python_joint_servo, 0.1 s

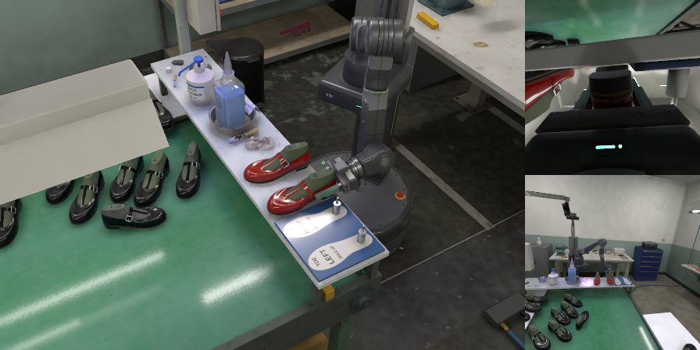R joints -30 68 94 -112 70 -17, 665 153 43, 81 -54 -22, 55 83 -1, 60. Torso joints 497. Base. Camera 1737 716 1243, -59 -42 -69, -57 82 -1
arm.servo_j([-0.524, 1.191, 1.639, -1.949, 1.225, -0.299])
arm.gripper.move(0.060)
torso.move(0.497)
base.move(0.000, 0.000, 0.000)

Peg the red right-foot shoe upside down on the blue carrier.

arm.servo_j([-0.519, 1.112, 1.679, -1.944, 1.233, -0.322])
arm.gripper.move(0.050)
